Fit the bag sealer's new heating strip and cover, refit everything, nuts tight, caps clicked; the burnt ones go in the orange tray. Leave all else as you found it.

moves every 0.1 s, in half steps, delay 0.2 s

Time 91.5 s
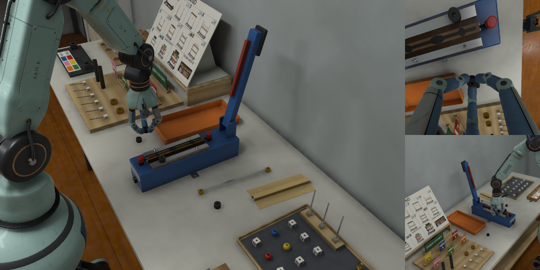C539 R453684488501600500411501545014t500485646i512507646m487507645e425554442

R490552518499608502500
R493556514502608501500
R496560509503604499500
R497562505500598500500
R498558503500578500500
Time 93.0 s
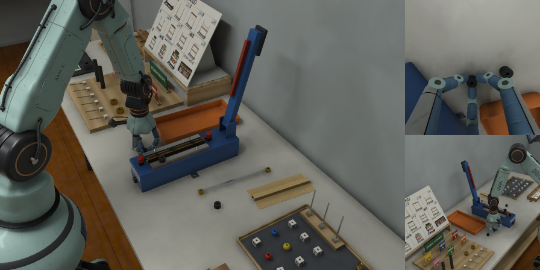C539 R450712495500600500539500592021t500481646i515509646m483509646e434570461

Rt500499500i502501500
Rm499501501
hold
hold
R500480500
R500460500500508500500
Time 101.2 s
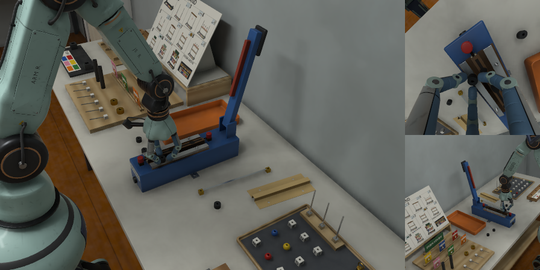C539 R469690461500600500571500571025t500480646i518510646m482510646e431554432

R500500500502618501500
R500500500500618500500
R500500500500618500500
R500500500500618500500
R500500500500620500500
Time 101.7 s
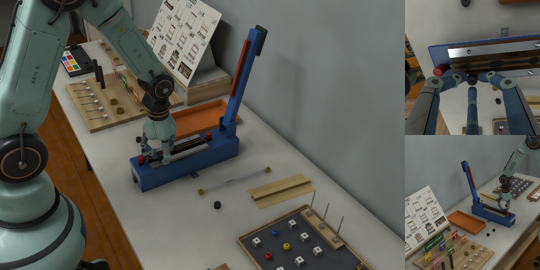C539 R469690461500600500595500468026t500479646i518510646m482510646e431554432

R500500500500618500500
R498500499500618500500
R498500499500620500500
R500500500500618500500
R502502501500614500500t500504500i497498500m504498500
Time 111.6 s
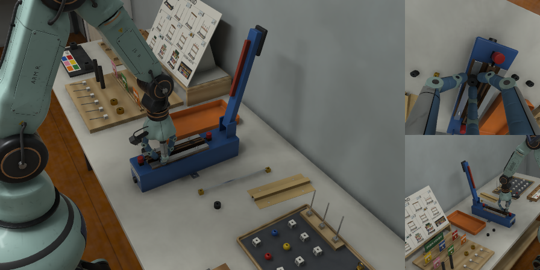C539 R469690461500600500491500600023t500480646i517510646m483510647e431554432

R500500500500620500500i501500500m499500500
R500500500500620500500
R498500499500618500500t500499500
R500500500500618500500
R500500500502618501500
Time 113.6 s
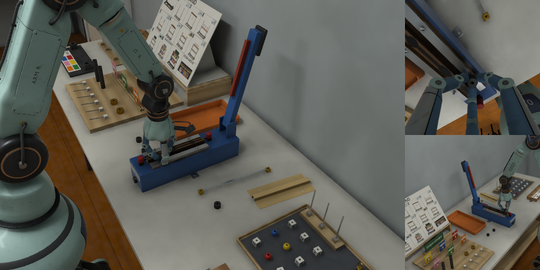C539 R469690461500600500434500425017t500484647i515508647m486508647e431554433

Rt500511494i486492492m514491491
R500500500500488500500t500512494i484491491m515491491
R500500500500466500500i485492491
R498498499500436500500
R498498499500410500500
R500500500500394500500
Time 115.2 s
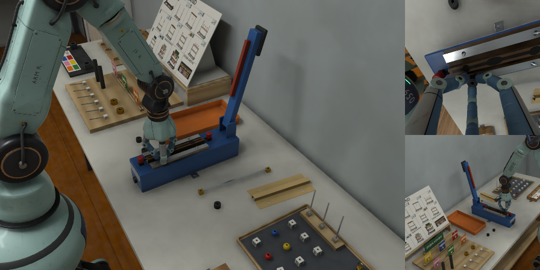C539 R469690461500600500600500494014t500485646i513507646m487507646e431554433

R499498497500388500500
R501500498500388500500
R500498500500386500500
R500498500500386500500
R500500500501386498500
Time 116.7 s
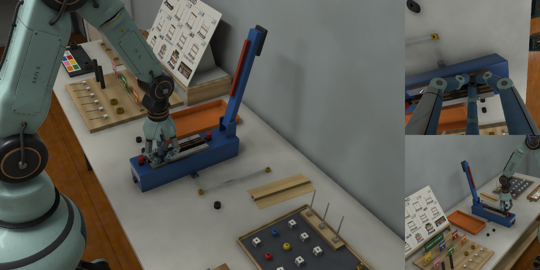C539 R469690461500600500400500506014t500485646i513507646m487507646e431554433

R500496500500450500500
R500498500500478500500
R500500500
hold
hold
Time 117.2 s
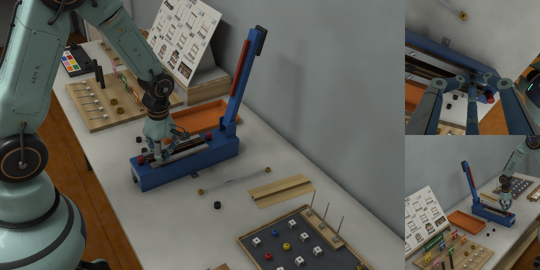C539 R469690461500600500410500456014t500485646i513507646m487507646e431554432

R500490500
R499478497500502500500
R503470492501514498500
R509470484500532500500
R520478468500558500500
R529486454500584500500
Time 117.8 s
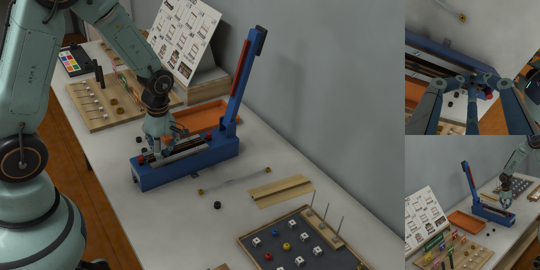C539 R469685459500600500407500463014t500485646i513507646m487507646e427551429

R531494448500598500500
R531502448499602502500
R528514452499606502500
R526524459500606500500
R520536468500606500500
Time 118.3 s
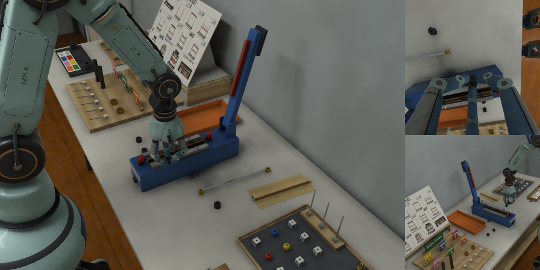C539 R477683447500600500410499544014t500485646i513507646m487507646e429551425

R514546476500606500500
R511552484498606499500
R509556487497606501500
R507560490500604500500
R505562493500598500500
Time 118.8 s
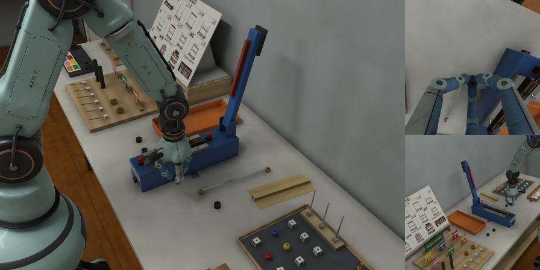C539 R481694440500600500488500599014t500485646i513507646m487507646e441557427

R502556497500578500500
R501546498500552500500
R500538500500526500500
R500530500t500508496i490494495m512493494
R500516500t500503499i496498498m504498498
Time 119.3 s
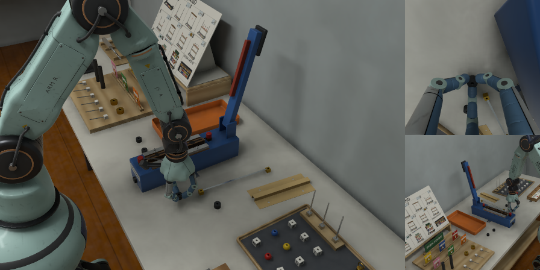C539 R482709438500600500555500583014t500485646i513507646m487507646e452566430

Rt500499500i501501500m499501500
Rt500497500i503502500m497502500
Rt500495500i504502500m496502500
hold
hold
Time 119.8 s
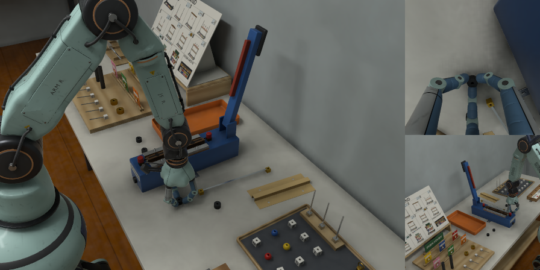C539 R482712438500600500556500583019t500483646i515509646m485509646e454567431

Rt500498500i502501500m498501500
Rm499501500
Rm499501500
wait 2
R500482500
R500462500500504500500
R498442503497526498500
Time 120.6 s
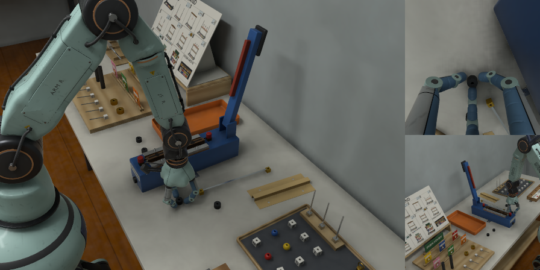C539 R482712438500600500556500583027t500478646i518511646m481511646e453566430

R497428508493550495500m501500500
R494418520493572493500t500503499i496498499m505497498
R490418532492586490500t500499500i501500500m501500500
R488430545494594488500t500500501i501500501
R485446557495596487500t500499501i501500501m499501501
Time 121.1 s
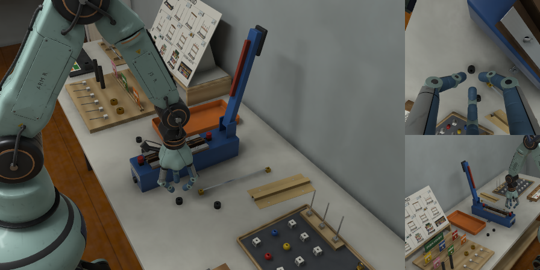C539 R481693441503600495585499553024t500480646i517510646m483510646e436555428

R484464569496598485500i500500501m499501501
R481480577497598483500
R479494583496596481500
R480502586499594477500
R479508587501588477500
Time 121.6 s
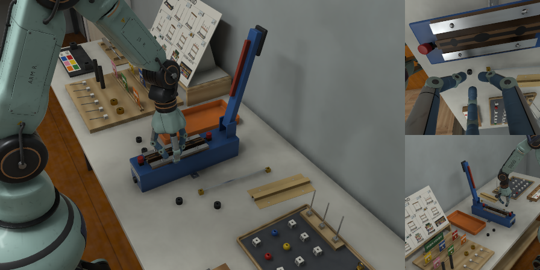C539 R477682459509598484594486468026t500479647i518510647m482511647e429553434

R478512582502576480500
R484518559501554484500
R493522532501530491500
R498516513502514497500
hold
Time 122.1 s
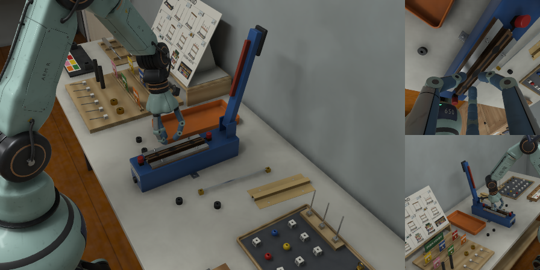C539 R472685478514596476551472419026t500479647i518510647m482511647e431559447

hold
hold
R500508500
R500518500
R500520500
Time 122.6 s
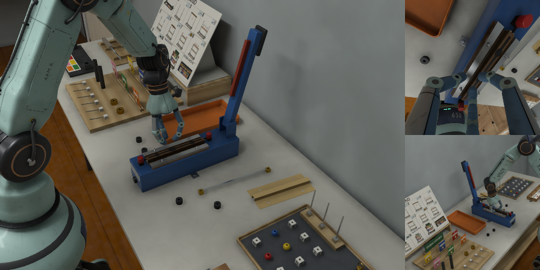C539 R472687479514596476548473416026t500479647i518510647m482511647e432560448

R503518499
R502512497
R503508495
R506502495
R508502496
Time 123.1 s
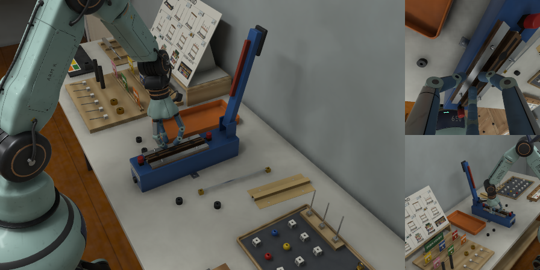C539 R473691479514596476548473417026t500479647i518510647m482511647e434562450

R507502500
R506504502m500501500
R508506503i501502500m500502500
R508506503
R507506505i503503501m500503500
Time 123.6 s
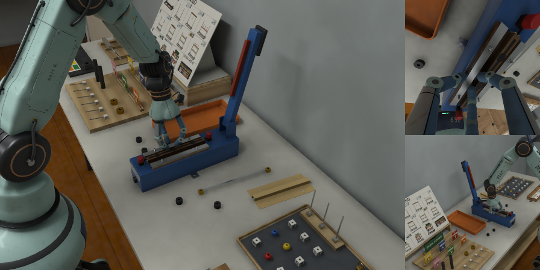C539 R474692479514596476548473416024t500479647i517509646m482509647e435563450

R507508505
Ri503503501m500503500
hold
R503504499i502503501
Rt500496502m500503501
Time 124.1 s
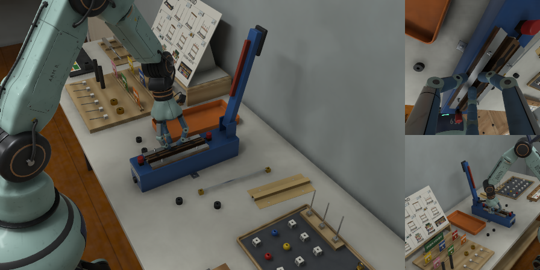C539 R475693480513596476548473416024t500482645i518510646m482510646e435564451

Rt500495502
Rt500501502i498500501m504500501
R504504498t500502501i497499500m504499500
R503504495t500503501i496498500m505498500
R503504495t500498501i495498500m505497500
Rt500498500i496498500m505497500
Ri496498500m505497500
Ri496497500m506497499
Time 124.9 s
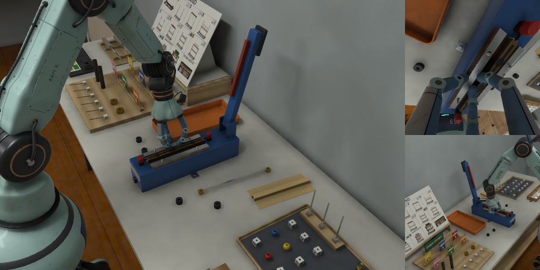C539 R476692480514596477548473416018t500483647i514508647m486508647e435563451

R501504498i496497500m506497499
Ri495497500m506497499
Ri495497499m505496499
Ri495496499m505496499
Ri495496499
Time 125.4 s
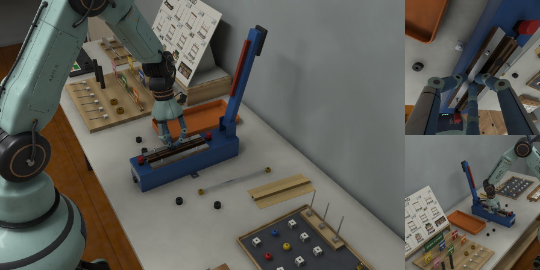C539 R476692479514596476548473417012t500481647i510506647m491506647e435563451

Ri498498499m502497499
Rt500505498i495496496m505495496
Rt500506497i493495495m507494495
R500504500t500507497
Rt500506498
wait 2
R500494500
R500484500
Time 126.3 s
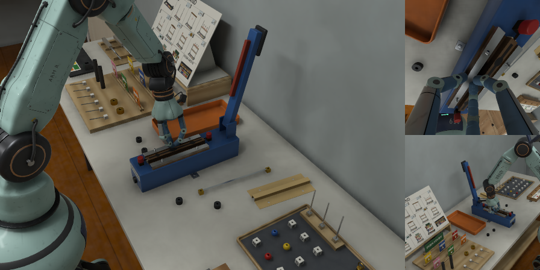C539 R476692479514596476548473417008t500481646i507506646m494506647e435563451

R500478500
R497476501
R491472506
R478470511
R450478526500496500500
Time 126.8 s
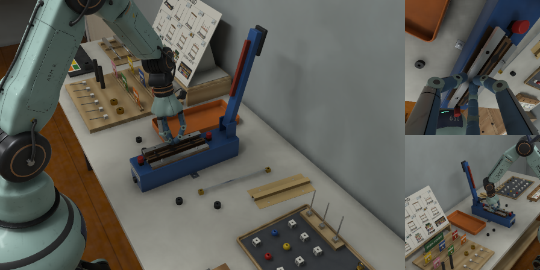C539 R476687479514596476548473416008t500481646i507505646m494505646e433561448

R422488543500492500500
R405496554500486500500
R401500556502480501500
R398500556502476501500
R395500557501474503500
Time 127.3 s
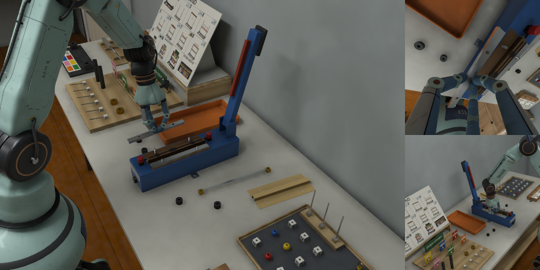C539 R458683490516596477554472421008t500481646i507505646m494505646e424558451

R398500556501472503500
R401506556502472501500
R418534545500472500500
R439566533500474500500
R466590521499476502500
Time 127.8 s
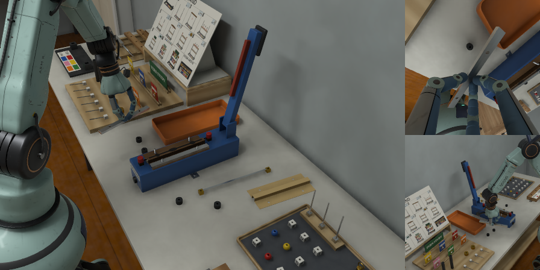C539 R431685505521596483572473437008t500481646i507505646m494505646e413560459

R490596508500480500500
R500580500502486501500
R501556498502492501500
R501538498
R500526500
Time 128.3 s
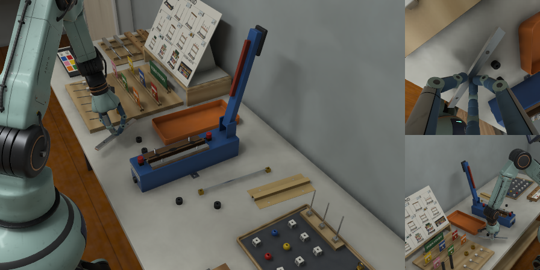C539 R425706509524596486583472451008t500481646i507505646m494505646e412572474

R500514500t500504498i498497497m502497497
Rt500501499i506502499m494502499
Rt500498500i511504500m488504500
Rt500498501i511505501m488505501
Rt500497501i510504501m489504501
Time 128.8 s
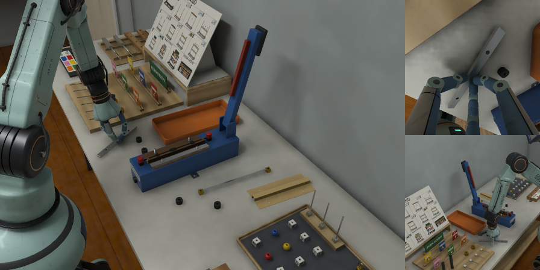C539 R425711508524596486583472451009t500481646i508506646m493506646e413574476

Ri504502500m496502500
Ri501500500
Rt500497501m501500500
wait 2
R500484500
R500462500500496500500t500497501
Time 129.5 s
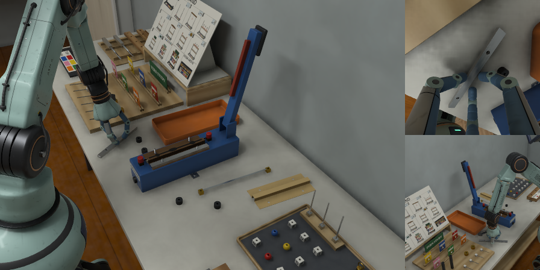C539 R425711508524596486583473451026t500480646i519511646m482511646e413574476

R505440496498478506500t500500501
R511426491496456512500t500501500
R526416479496432517500
R543416466495418518500
R557434456495412518500
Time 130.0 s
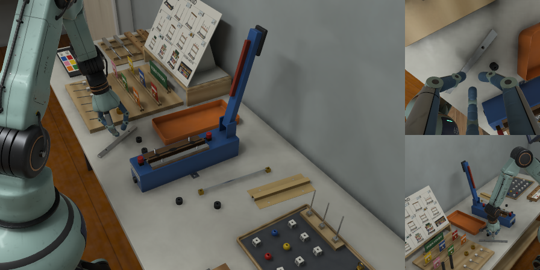C539 R427697507521597490593477472027t500478647i518510646m482511646e414562462

R563454451498410518500
R564472452501412513500
R564482452503412509500
R562492453504416508500
R559498456505420506500
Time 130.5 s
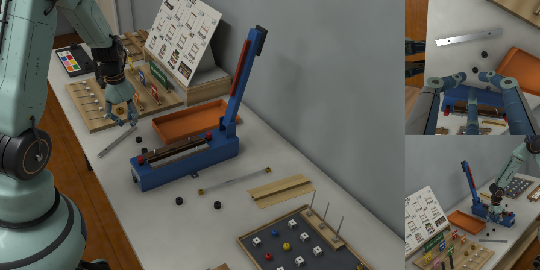C539 R442683495509600502587491549027t500479647i518510646m482511646e419552441

R558500458507420505500
R559500456511420502500
R561500454512422501500
R563500451513422499500
R566502450514422497500
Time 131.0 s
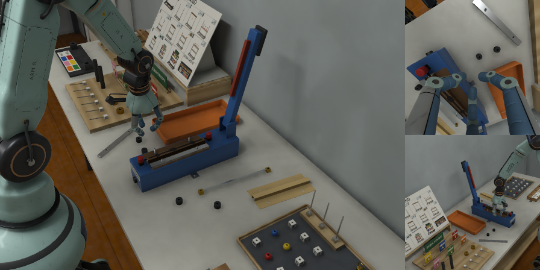C539 R458683483498599513532488594027t500479647i518510646m482511646e425552433

R571506449515422496500
R575510444516426494500
R564516452516438494500
R542520468511460495500
R520518485504480498500
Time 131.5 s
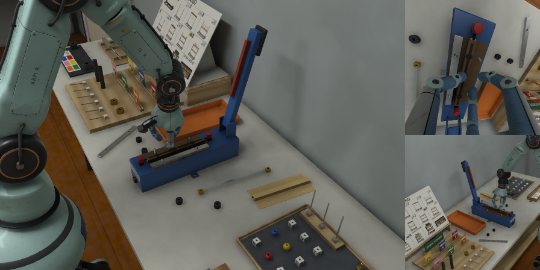C539 R476684469488597523465475590027t500479647i518510646m482511646e437555430

R505510496501492498500
R500504500
hold
hold
hold
